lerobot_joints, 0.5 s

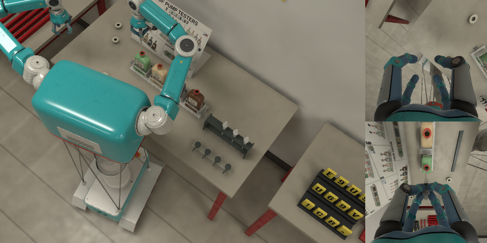R joints 101 23 -67 74 99 -99 -46, 457 9 316, 0 1 -100, -50 86 1, 10, tips 0 -11 122, 11 0 123, 0 12 123, -12 0 123. L joints 77 93 -62 125 -73 91 36, 350 362 279, -1 1 -100, 97 -24 -1, 50, tips 0 31 123, 32 0 123, 0 -32 123, -31 0 123. Torso joints 474. Base. Camera -539 -561 1796, 40 13 -91, 39 -92 4
{"right_j1.pos": 101.2, "right_j2.pos": 22.5, "right_j3.pos": -66.9, "right_j4.pos": 74.2, "right_j5.pos": 99.3, "right_j6.pos": -99.0, "right_j7.pos": -46.4, "right_grip.pos": 8, "right_thumb_x.pos": 0.0, "right_thumb_y.pos": -11.1, "right_thumb_z.pos": 122.2, "right_index_x.pos": 10.8, "right_index_y.pos": 0.0, "right_index_z.pos": 123.1, "right_middle_x.pos": 0.0, "right_middle_y.pos": 11.9, "right_middle_z.pos": 122.7, "right_ring_x.pos": -12.1, "right_ring_y.pos": 0.0, "right_ring_z.pos": 122.8, "left_j1.pos": 76.6, "left_j2.pos": 93.2, "left_j3.pos": -62.0, "left_j4.pos": 124.8, "left_j5.pos": -73.4, "left_j6.pos": 91.1, "left_j7.pos": 36.4, "left_grip.pos": 39, "left_thumb_x.pos": 0.0, "left_thumb_y.pos": 31.2, "left_thumb_z.pos": 123.0, "left_index_x.pos": 31.5, "left_index_y.pos": 0.0, "left_index_z.pos": 123.1, "left_middle_x.pos": 0.0, "left_middle_y.pos": -31.7, "left_middle_z.pos": 122.9, "left_ring_x.pos": -31.3, "left_ring_y.pos": 0.0, "left_ring_z.pos": 122.9, "t1.pos": 473.9, "forward.pos": 0.0, "left.pos": 0.0, "turn_left.pos": 0.0}

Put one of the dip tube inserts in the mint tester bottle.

{"right_j1.pos": 99.8, "right_j2.pos": 23.0, "right_j3.pos": -67.3, "right_j4.pos": 76.1, "right_j5.pos": 98.5, "right_j6.pos": -97.9, "right_j7.pos": -45.6, "right_grip.pos": 0, "right_thumb_x.pos": 0.0, "right_thumb_y.pos": -2.3, "right_thumb_z.pos": 117.1, "right_index_x.pos": -6.1, "right_index_y.pos": 0.0, "right_index_z.pos": 113.3, "right_middle_x.pos": 0.0, "right_middle_y.pos": -4.1, "right_middle_z.pos": 113.6, "right_ring_x.pos": 4.8, "right_ring_y.pos": 0.0, "right_ring_z.pos": 113.0, "left_j1.pos": 76.6, "left_j2.pos": 93.2, "left_j3.pos": -62.0, "left_j4.pos": 124.8, "left_j5.pos": -73.4, "left_j6.pos": 91.1, "left_j7.pos": 36.4, "left_grip.pos": 39, "left_thumb_x.pos": 0.0, "left_thumb_y.pos": 31.1, "left_thumb_z.pos": 122.9, "left_index_x.pos": 31.2, "left_index_y.pos": 0.0, "left_index_z.pos": 123.0, "left_middle_x.pos": 0.0, "left_middle_y.pos": -32.2, "left_middle_z.pos": 122.9, "left_ring_x.pos": -32.0, "left_ring_y.pos": 0.0, "left_ring_z.pos": 122.9, "t1.pos": 473.9, "forward.pos": 0.0, "left.pos": 0.0, "turn_left.pos": 0.0}
